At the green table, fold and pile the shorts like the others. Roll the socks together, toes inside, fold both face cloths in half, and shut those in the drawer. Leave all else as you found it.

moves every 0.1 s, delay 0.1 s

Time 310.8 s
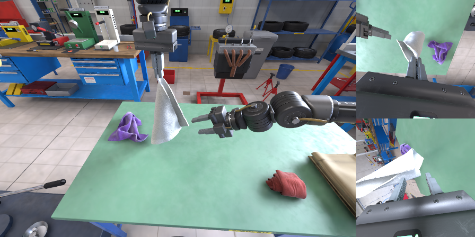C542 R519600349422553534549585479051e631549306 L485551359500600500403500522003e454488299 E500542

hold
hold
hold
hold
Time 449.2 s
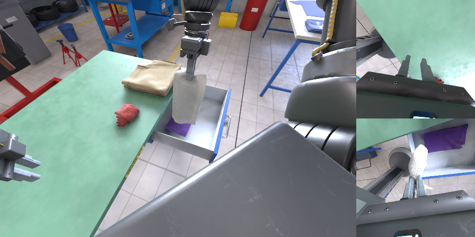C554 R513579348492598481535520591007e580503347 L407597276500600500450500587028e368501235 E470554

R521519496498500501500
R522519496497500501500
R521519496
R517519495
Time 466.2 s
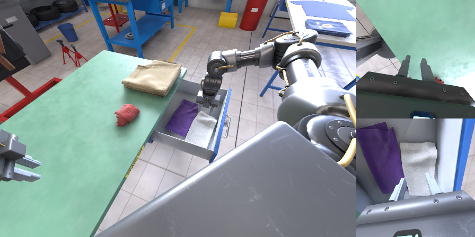C554 R539655374500600500596500473050e591558358 L407597276500600500450500587028e368501235 E470554

R504507508499481502500
R505507508499481502500
R504507508500482502497
R504507507500482501500
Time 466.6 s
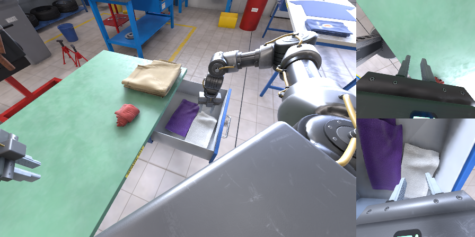C554 R541658377497600498600503500050e592559358 L407597276500600500450500587028e368501235 E470554

R504508507499482501500
R504507508499482502500
R505507508499482502500
R505507507500482501500
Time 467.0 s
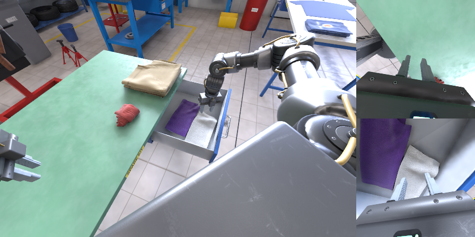C554 R543661380496600496597505526047e591560358 L407597276500600500450500587028e368501235 E470554

R505507507500482501500e497498501
R505507507499482501500
R504506508499482502500
R504507508499482502500
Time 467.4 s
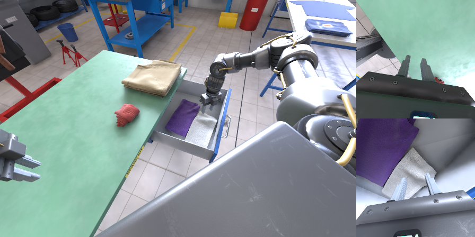C554 R545664383496600494586507550047e589560359 L407596276500600500450500587028e368501235 E470554

R505508507500482502500
R504511505500483502500
R504515504500485502500
R503517504500485502500
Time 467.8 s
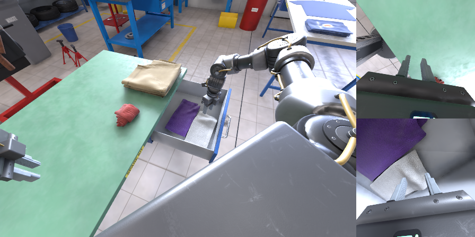C554 R546668386494600492572510569047e588562359 L407596276500600500450500587028e368501235 E470554

R503518503500485502500
R502517503499485502500
R503517503499486502500
R502515502500491501500
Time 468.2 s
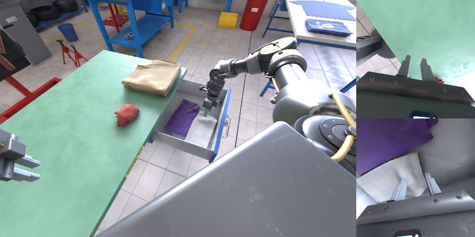C554 R548676387494599489555512583047e584566360 L407596276500600500450500587028e368501235 E470554

R500513500
R500512499
R500512500
R500512500
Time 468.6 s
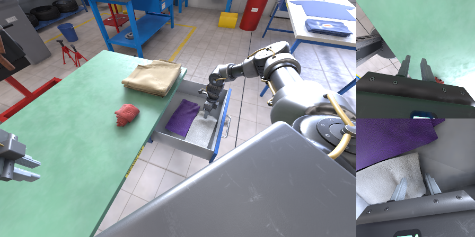C554 R548681388494599490553512584047e582570360 L407596276500600500450500587028e368501235 E470554

R500511500
R500506500
hold
R500501500
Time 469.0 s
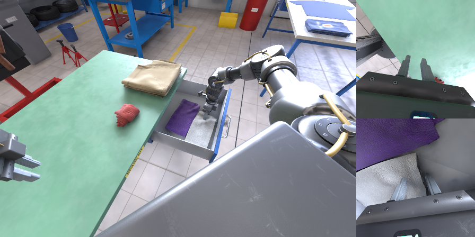C554 R548684387494599490553512584047e581572360 L407596276500600500450500587028e368501235 E470554

hold
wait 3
R500501499500500500494
R500501499500500500489
R500501499
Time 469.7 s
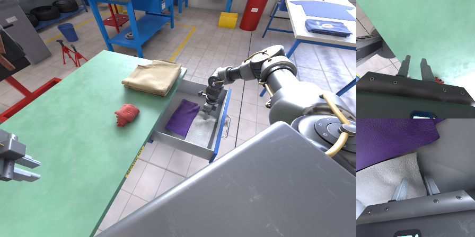C554 R547684387493599489552513584037e581572360 L407596276500600500450500587028e368501235 E470554

R500501499500500500496
hold
R499501499501500500495
R499501498
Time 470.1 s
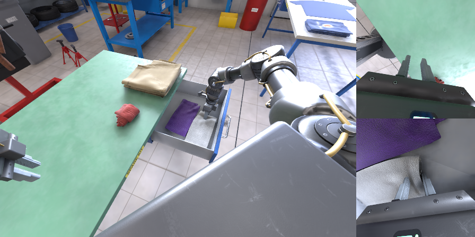C554 R547684387493599490552513584028e581571360 L407596276500600500450500587028e368501235 E470554

R499501498500500500495
hold
R500502499500500499495
R500502498
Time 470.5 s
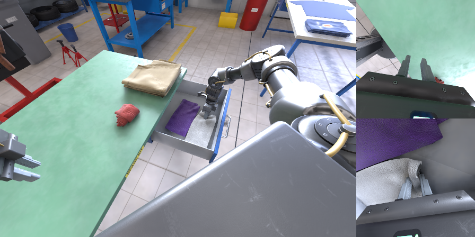C554 R547684386493599489552513584018e581571360 L407596276500600500450500587028e368501235 E470554

R500502498500500500491
R499502497500500500491
R499502496500500500494
R499502497500500500494
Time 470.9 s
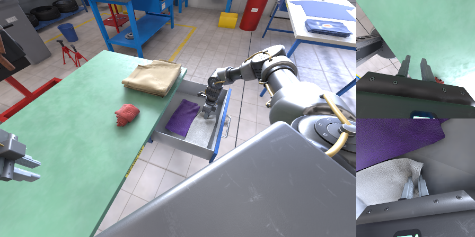C554 R546683386493599489552513584011e581571360 L407596276500600500450500587028e368501235 E470554

R500502498500500500495
R500502499500500499495
R500502499500500499495
hold
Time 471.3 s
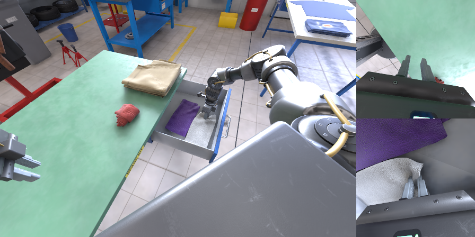C554 R546683385494599489552512584010e581571360 L407596276500600500450500587028e368501235 E470554

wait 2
R501496499499500501500
R501489499498499502500
R500485499497498502500
R500483498497497502500
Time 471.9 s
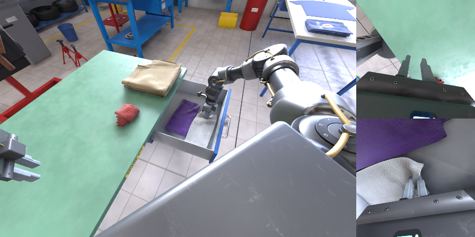C554 R546681385492599488551515585009e583569360 L407596276500600500450500587028e368501235 E470554

R500481498495497502500
R500480498494498503500
R500479499493498503500e499486501
R500479498493498503500
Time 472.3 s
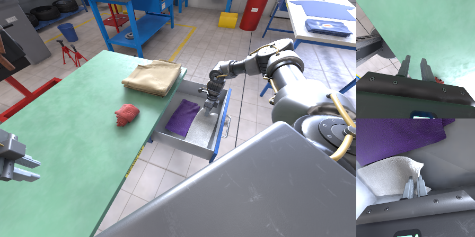C554 R546673384489597481547522585009e584564360 L407596276500600500450500587028e368501235 E470554

R499478498493498503500
R500479498493497504500
R500479499493497504500
R500480499494498503500
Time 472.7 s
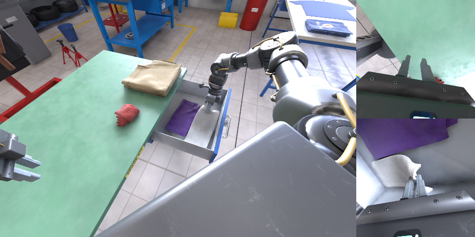C554 R546664383485595471543533584008e584560361 L407597276500600500450500587028e368501235 E470554

R500487499496499502500
hold
hold
R500500500
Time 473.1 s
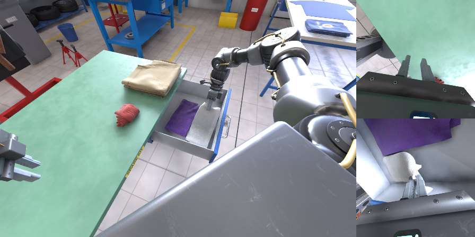C554 R546660383483593467541537583008e583559361 L407597276500600500450500587028e368501235 E470554

hold
hold
R503506505499500500500
R506513511498500501500
R508517515497500501500
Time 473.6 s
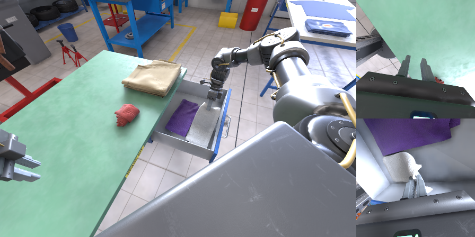C554 R547661385483593466541538583008e580561362 L407597276500600500450500587028e368501235 E470554

R507517515497500501500
R506517513498500501500e475524502
R506518511498500501500
R506518511498500501500
